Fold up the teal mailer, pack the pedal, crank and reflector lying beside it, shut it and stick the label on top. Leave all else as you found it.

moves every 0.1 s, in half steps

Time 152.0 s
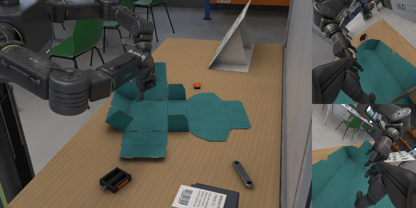C529 R482640519501600504515496599025t513514594i513565594m505537562r492534555l482533550e440591429 L481640548499600505491495599042t513497600i512422602m505463562r492467555l482467549e442588630

R493502355515500499500t500497497i500504499m500500501r500500501l500500501 L505506427494494498500t500502502e535502451
R492510352518500498500 L503520435
R492514354518500498500 L501534445496496499500
R493524357518500498500e412502442 L500544453496498499500t500501500
R493536361518500498500 L501552458496498499500
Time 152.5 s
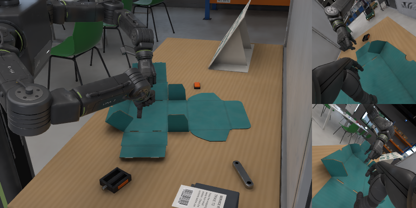C529 R481641489503599517515483597029t513511591i513568592m505537563r492534556l482533550e421592413 L482644534500600502488498599047t513501604i512420604m505463562r492467555l482467549e448590622

R492558371518500496500 L500558470
R492578382520500497500 L500566483
R492596395521500495500 L498570493
R492602410520500497500 L498570499
R495578438514500497500 L497552501
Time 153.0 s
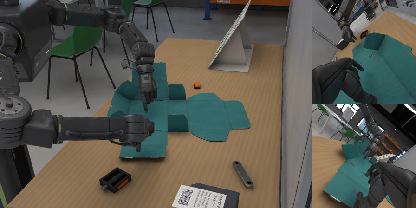C529 R480654468504595529514470594029t513511591i513568592m505537563r492534556l482533550e411597409 L482655530499600501487499599048t513502604i512420604m505463562r492467555l482467549e448597617

R495546466
hold
hold
hold
hold
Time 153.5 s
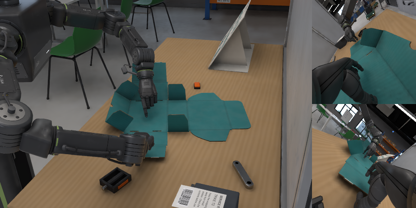C529 R480662462505594534514466593029t513511591i513568592m505537563r492534556l482533550e411600410 L482661530500600500487500599048t513502604i512420604m505463562r492467555l482467549e448599617

hold
hold
hold
R499498504 L499496504
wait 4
R496504505500502500500 L499508502
R495510507 L499518504500502500500
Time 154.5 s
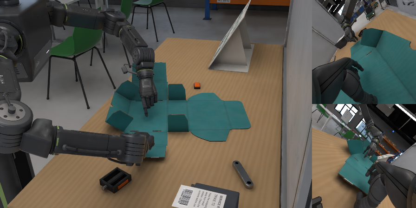C529 R480662462505594534514466593029t513511591i513568592m505537563r492534556l482533550e411600410 L482660530500600500487500599048t513502604i512420604m505463562r492467555l482467549e448599617

R493516508500504500500 L501524504500504500500
R492518510 L501526504
R492520510500504500500 L502526505498504499500
R492518510 L502526505
R495514507 L501520504500504500500
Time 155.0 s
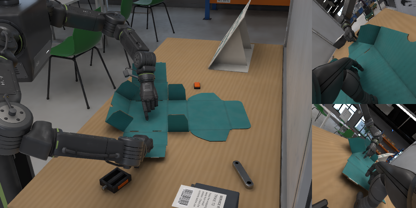C529 R479666464506594534516466592029t513511591i513568592m505537563r492534556l482533550e410602410 L483664530500600500489500599049t513503604i513420604m505463562r492467555l482467549e447601616

R498508506 L500520506500502500500
R502504513 Lt499499500
R501502520 Li501499501
R503494522503500499500 Lt499499500
R502482518507500498500
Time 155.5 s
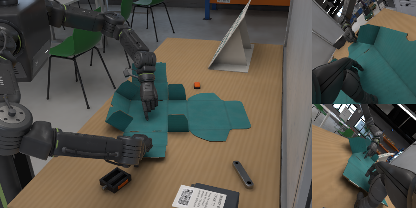C529 R478666466506594533516466593029t513511590i513568592m505537563r492534556l482533550e411602411 L483664531500600500490500600048t514502604i513419604m505463562r492467555l482467549e447602616

R502474513509500499500 Lt498499500
R500468511511500498500e496488494
R500468511513500498500 Lt497499500
R500468513514500497500
R502470518516500497500
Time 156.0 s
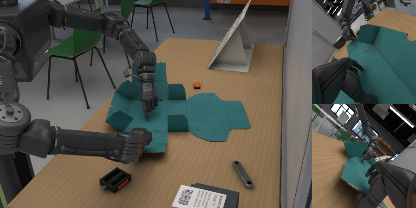C529 R478660468508591540516459590029t513511591i513568592m505537563r492534556l482533550e410601410 L483664531500600500490500599048t514502604i513419605m505463562r492467555l482467549e447602616

R500476523516500497500
R502482529513500498500t500501500 Lt496499500
R502490530513500498500
R502498530 Li500499500
R502502530
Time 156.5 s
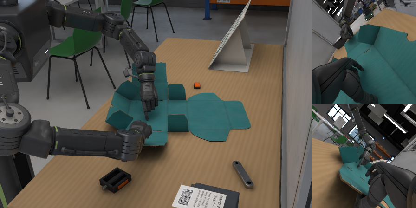C529 R479657473509587548515451586029t513511591i513568592m505537563r492534556l482533550e410602410 L483664531500600500490500599048t514502604i513419605m505463562r492467555l482467549e447602616

R502484529500500500500e499504502 Lt495499499
R502458529496500501500
R503438533493500502500 Li500499499
R503430539491500501500 Lt495499500
R502432548
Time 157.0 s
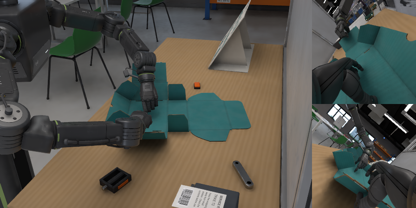C529 R479650479508588547516453587029t513511591i513568592m505537563r492534556l482533550e411600410 L483665531500600500490500599049t513503603i512419604m505463562r492467555l482467549e447602616

R502436554493500502500
R503440561493500502500 Lt496499500
R504446565493500502500
R504454572493500502500 Lt497499501i500500501
R504462576491500501500
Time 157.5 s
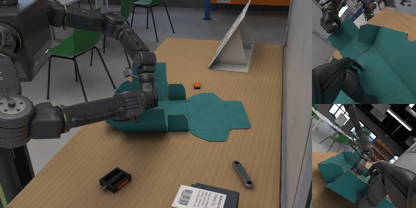C529 R479639490508590542516457589029t513511591i513568592m505537563r492534556l482533550e415597411 L483665530500600500490500599049t514502603i513419604m505463562r492467555l482467549e448602616

R505468580489500502500
R504476582489500502500e552484526
R503486584489500502500t501500499
R504496587487500502500 Lt497498500
R504504589487500502500
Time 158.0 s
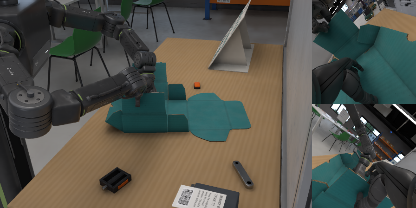C529 R480634505506594534516465592030t513510591i513568592m505537563r492534556l482533551e425595416 L483664530500600500490500599048t514502604i512420604m505463562r492467555l482467549e448602616

R503506584489502502500t501501499
R503506563491502501500r500499499
R501500532
R498494487502502501500t501503499
R498488448506500500500t501504498
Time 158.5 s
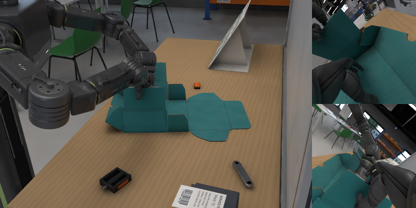C529 R480635515506596529517471594030t513510591i513568592m505537563r492534556l482533551e432593422 L483664531500600500490500599048t514502604i513419604m505463562r492467555l482467549e448602616

R497486422509500499500
R497486409509500499500r500499499e439494452
R496488407509500499500e436492453
R498490406509500499500t500499500e439490458 Lt497498500
R496494405t500498501r500500501 Lt497497500
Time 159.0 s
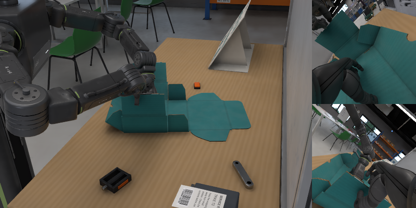C529 R479632499507594534516465592027t514513590i513568592m505537563r492533555l482533551e421593413 L483664531500600500490500599048t514502604i512419604m505463562r492467555l482467549e447602616

R498492406504500499500
R497486409497500501500 Lt497497500
R496478418490500503500t499499500 Lt497496500
R498480442489500502500
R499486468 Lt498495500
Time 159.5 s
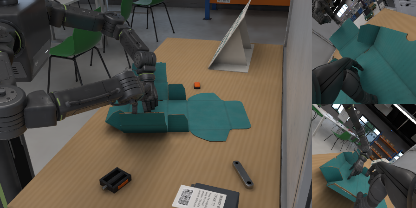C529 R479629482506594533517467593029t513511591i513568592m505537563r492533556l482533551e413590408 L483664531500600500490500599048t514501604i513419604m505463562r492467555l482467549e448602616

R500494487495500502500 Li500501500
hold
Lt498494500
hold
Li500502500
Lt498493501
R502502501 Li500503501
Lt498492501
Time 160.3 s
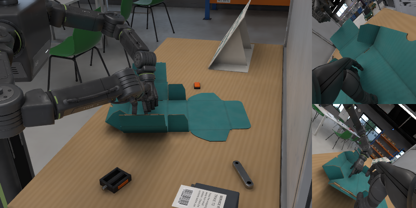C529 R479628480506595531517469594029t513511591i513568592m505537563r492533556l482533551e412589408 L483665531500600501490499599048t514501604i513418604m505463562r492467555l482467549e448601616

hold
R502502501 Li500503501
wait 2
Lt498491500
hold
R515502523489496502500t501506500i500494500
R544506559466488507500t502511500i501489500 Lt498491500
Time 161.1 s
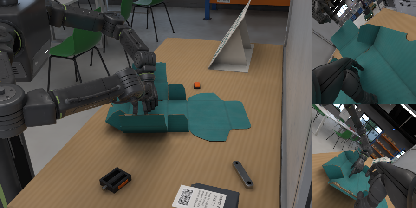C529 R479629481505595530517470594027t513512591i513567592m505537563r492533556l482533551e413589408 L483664531500600500490500599047t514501604i513418604m505463562r492467555l482467549e448601616

R574512589447482510500t501505500i500497499l500500499e644490589 Li499504500
R596522603438480512500t501509497i502491496m500500498r500501498l500500498e668482623
R609534593443482509500t500498500i501496500m501500500r500501500l500500499e654482637 L499520502i500505500
R615550570456488505500t500503500i500496501e626494638 Lt499491500
R618566543471492502500t500500501m500500501r500500501l500500501e597510631
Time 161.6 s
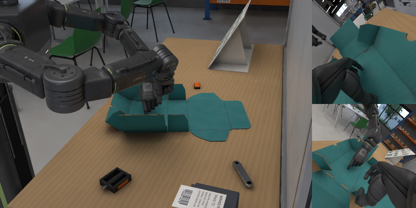C529 R496634496496600497506503600014t514520590i515556591m506537562r492534555l482533549e441588430 L483665531500600501490499600047t514501604i513418604m505463562r492467555l482467549e448601616

R620578522t500502500
R599572509t500503499i501495498m500500499 Lt498490500i499506501
R565550503496500499500t501512495i502487494m500500497r500500498l501500498 Li499507502
Rt500501501i500501501m499500500r500499500l501500500
Rt500497502m500500501r500500501
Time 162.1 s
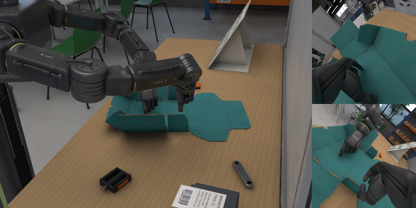C529 R514645499496599490504510599004t514527589i515551590m505537561r492533555l482533549e451592448 L483664531500600500490500600047t514500604i512418604m505463562r492467555l482467549e448601616

Rr500500501l500500501 Li500508501
hold
Rt500499500
Li500508501
hold
Li500509501
R501502498
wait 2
R500514500 Li501510501
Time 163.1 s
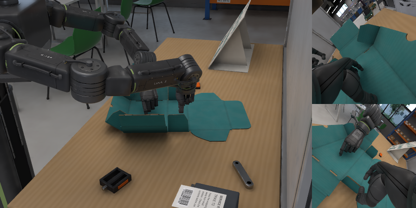C529 R514646499496599490504510599011t514523591i515556592m506537562r492534556l482533550e451592449 L483664531500600500490500600047t514501604i512418604m505463562r492467555l482467549e448601616

R500530500
R499542502
R499546502
R501542504 Li500510501
R501538504
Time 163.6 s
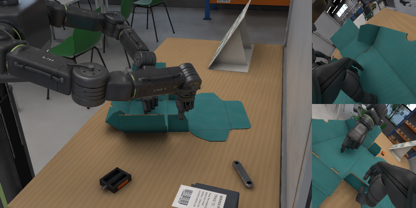C529 R514653499496599490504510599011t514523591i515556592m506537562r492534556l482533550e451595450 L483664531500600500490500599047t514501604i513419604m505463562r492467555l482467549e448601616

R501524504 Li500511501
hold
R499506502
hold
hold
hold
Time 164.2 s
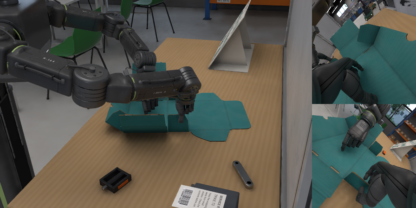C529 R514656500496599490504510599011t514523591i515556592m506537562r492534556l482533550e451597451 L483664531500600500490500600047t514501604i512419604m505463562r492467555l482467549e448601616

Rt500503500i500497500
Rt500505500i500495500
Ri500495500
Ri501495500
Ri501495500 Li501511502
Rt501501500i501495500
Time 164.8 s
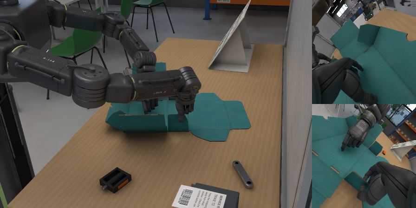C529 R514656500496599490504510599002t514528591i515549592m506537562r492534556l482533550e451597451 L483664531500600500490500600047t514501604i512419604m505463562r492467555l482467549e448601616

Rt500502500i500495500
Rt500504500i500495499
Rt500504500
Rt501503498i501497498r500500499
Rt502509494i502492494m500500498r500500498l500500498 Li501511501
Rt502516489i503487489m500500497r500500497
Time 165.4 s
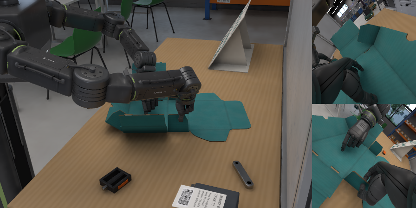C529 R514656500496599490504510599000t515530590i516543591m506537562r492534555l482533550e451597451 L483664531500600500490500599047t514501604i513419605m505463562r492467555l482467549e447602616

Rt502517489i503486488l501500498
Rt502517489i504484488m500500497r500500498l501501498 Li500511500
Rr500500498
Rm500500497r500500498l500500498
Rr500500498l500500498 Li501509501
R499498497499500497500
R492494499499498485500m500500497r500500498l500500498
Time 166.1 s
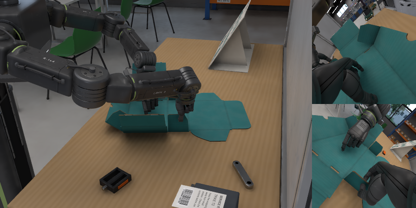C529 R514656500497599490504510599000t515531590i516542591m506538558r492534550l482534545e451597451 L483664531500600500490500599046t514501604i512421604m505463562r492467555l482467549e448601616

R483488500498498470500e475488435
R475484499499496457500
R468482501499496451500t502518489m500500498r500501499l500501499 Li500508501
R463484501499494451500
R461486501499494451500
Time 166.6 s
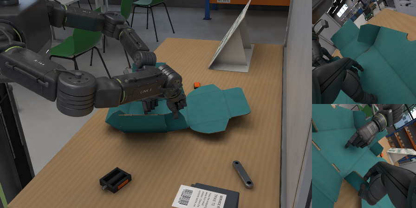C529 R511653500523597488505511599000t514531591i516543592m506539554r492534548l482534543e445595437 L483664531500600500490500599046t514501604i513421604m505463562r492467555l482467549e448601616

R459488502499494451500i504484486m500499498r500501499l500501499
R457492501499494451500
R450496503498494454500 Li500507501
R443500505499494461500
R438508505500496472500r499501499
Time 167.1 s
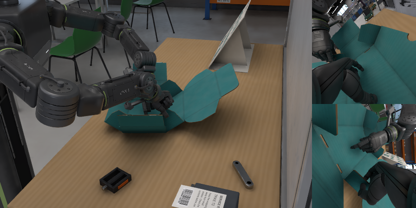C529 R502651500555583489504511599000t514531591i516543592m506538553r492535547l482535542e436595426 L483664531500600500490500600046t514500604i513420604m505463562r492467555l482467549e448602616

R438516505500498483500 Li499507501
R441524504499498491500
R444532503500498494500 Li499506501
R447540504
R454544502501500498500 Lt499491500
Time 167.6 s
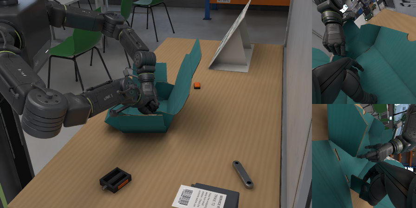C529 R493654500561579489504510599000t511530591i516542591m506538550r491536547l482535542e429599421 L483664531500600500490500600046t513500604i513420605m505463562r492467555l482467549e447602616

R468538501t507519487i504485487
hold
R494520500499500502500 Li499506501
hold
hold
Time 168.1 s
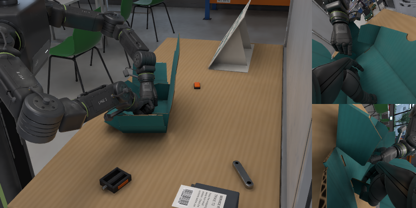C529 R489657501562577489504510599000t510529592i516541591m506538549r491536547l482535542e427602420 L483664531500600500490500600045t513500604i512420605m505463562r492467555l482467549e447602616

Li499505501
Rt509520486i504486489
hold
L502520501t499495498i500505497
R501512498500500506500 L502510501t499495494i500508490
L501496498500502500500t500490487i501512487
R501512498501502509500 L499478496t500489489i501509490e503486503
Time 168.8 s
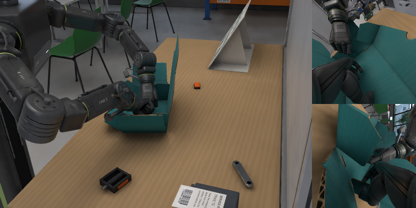C529 R488657501562578489504510599000t512529592i516541591m506538549r491536547l482535542e427602420 L483665531500600501491499600032t513492595i513431594m505463562r492467555l482467549e448602616

R501512496501502509500 L498454495498504499500t500491493i501509496e507474505
R501512498500502511500 L496440499t501491498i501509499e508464507
R501512498500502511500i503487489 L497432501t501490500i500506500
R501510498500502511500 L497428509501502498500t501494499i501505498m500500499r500500499
R501512498500502511500 L492428516501502496500t499503500i500502500m500500501r500500501
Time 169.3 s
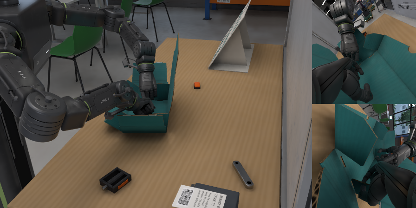C529 R488657501558581489505510599000t512529592i516540591m506538549r491536547l482535542e428601420 L483653531501600500492500600015t514480591i514442591m505463562r492467555l482467549e448596618

R499512497501502509500 L487434529505504493500t500502500i501503501m500500501
R499512497501502509500 L481442540505506491500t500499500i500502501
R501510498501502509500 L477450551507506488500t501496500i500502500
R501508498501502509500 L474460559505508487500t501496499
R500508500501502509500t508521485i503488490 L471468562505508485500t500493498i501508497m500500498r500499498l500500499
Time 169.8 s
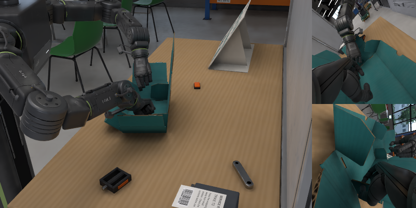C529 R488658500554583488505510599000t513529592i517540591m506538549r491536547l482535542e428600421 L479642540509600503496497600012t514478590i514444592m505463563r492467556l482467550e445589626

R500506500501502509500 L468476565505510485500t500499500i500501500m500500499r500500499l500501500
R500508500501502509500 L463484565507510488500t500498499i500503499
R501506498501502509500e509490503 L461492567507510488500t500501501i499496501m500500501r500500501l500500501
L459500566506508489500
R501506498501500509500 L457506565504508489500e445486552
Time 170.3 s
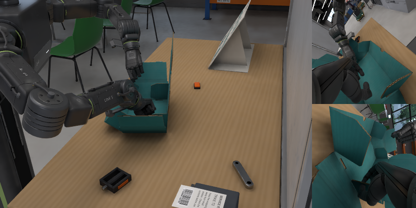C529 R488658500550586488506510599000t514529592i516540591m506538549r491536547l482535542e429599421 L473640551518598506501494600010t514476590i515445591m505463562r492466555l482467550e435586638

R501506498501502509500 L455508565504508489500e441488551
L456508561504510489500
R499508497500502506500 L467508543
hold
hold
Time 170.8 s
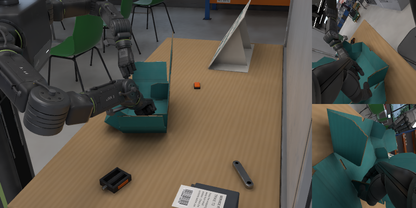C529 R488658500547587488506511599000t514529592i516540591m506538549r491536547l482535542e430598421 L466641562524597507506492599010t514476591i514444591m505463562r492466556l482467550e425585646

Ri503488491 L497500501
hold
hold
L498514499
L499530497
L499542497
